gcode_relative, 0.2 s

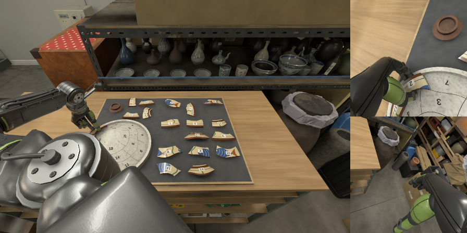R 331 -353 363, 0 0 -100, 100 0 0, 96, tips 15 -12 123, 21 106 124, 4 106 125, -13 107 122, -28 104 102. L 127 629 57, 9 -39 -92, 16 -90 40, 31, tips 15 -25 124, 24 -71 126, 6 -71 125, -10 -43 56, -22 -42 51. Base. Head 46 46. Camera 75 58 592, 49 50 -72, 71 -70 0

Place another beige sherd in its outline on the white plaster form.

T2 G91 G1 X0.0 Y0.0 Z0.0 A0.0 B0.0 C0.0 S15.9
T2 M100 (thumb) -0.7 5.2 1.1
T2 M100 (index) 0.0 -2.7 0.2
T2 M100 (middle) 0.4 -1.7 1.0
